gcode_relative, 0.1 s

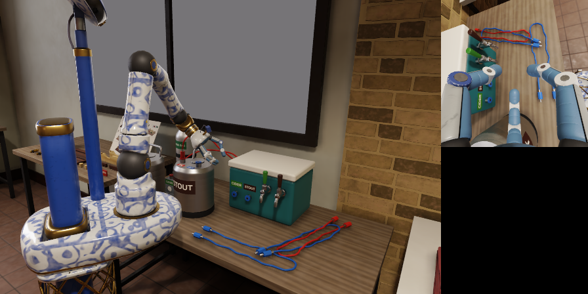R 428 113 353, 52 -50 -69, -80 0 -60, 45, tips 0 -30 146, 26 15 147, -27 15 146. Base. Camera -99 -1033 752, 41 87 -26, 91 -42 1

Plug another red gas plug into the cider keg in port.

G91 G1 X0.0 Y0.0 Z0.0 A0.0 B0.0 C0.0 S44.5
M100 (base) 14.5 -8.1 0.0
